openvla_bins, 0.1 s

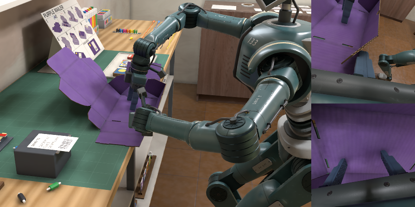R -88 -5 1475, -23 90 36, 17 41 -90, 78. L -16 60 1293, 7 7 100, 100 5 -7, 0. Base. Camera 615, 3 -91 -41

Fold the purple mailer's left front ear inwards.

128 128 128 128 128 128 181 124 123 137 126 136 131 0 128 128 128
